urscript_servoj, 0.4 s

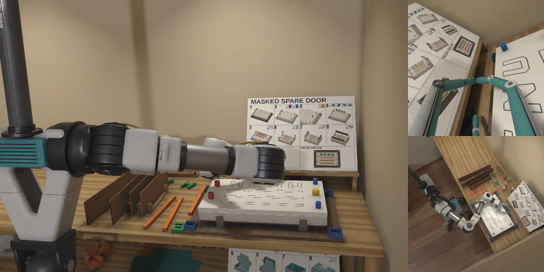R joints 64 68 -84 109 8 -92 -92, 638 -578 106, 49 -77 -41, -51 14 -85, 60, tips 0 -7 200, 6 3 200, -83 48 199. Torso joints 315. Base. Camera -780 -635 609, 94 23 -25, 22 -97 -6
servoj([1.1249, 1.1900, -1.4649, 1.9004, 0.1483, -1.6106, -1.6008])
rq_move(167)
set_thumb([0.000, -0.007, 0.200])
set_index([0.006, 0.003, 0.200])
set_middle([-0.083, 0.048, 0.199])
set_torso([0.315])
set_base([0.000, 0.000, 0.0000])

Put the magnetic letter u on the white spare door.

servoj([1.1214, 1.1835, -1.4642, 1.9123, 0.1414, -1.6246, -1.5909])
rq_move(168)
set_thumb([0.000, -0.006, 0.199])
set_index([0.006, 0.003, 0.199])
